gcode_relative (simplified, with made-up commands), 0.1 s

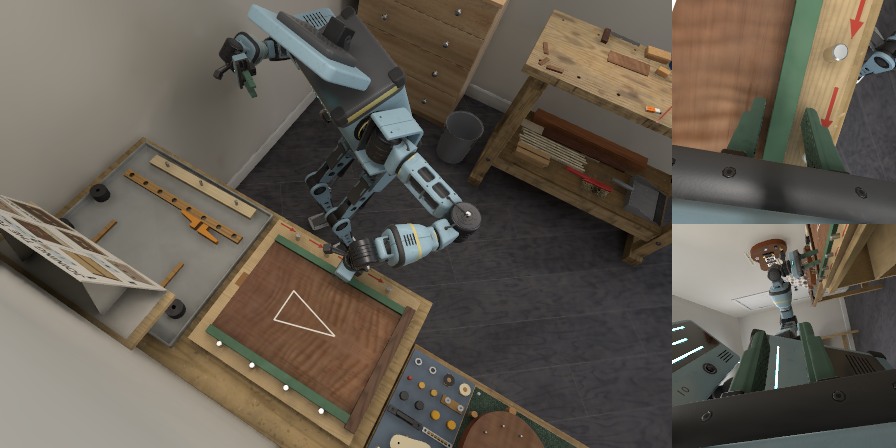R 329 -177 233, 0 100 0, 0 0 -100, 31. L 326 500 82, 13 -22 -97, -85 -53 1, 36. Base. Camera 645 863 1267, -29 -38 -88, -88 46 9

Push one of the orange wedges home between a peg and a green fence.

T2 G91 G1 X0.0 Y-0.3 Z15.2
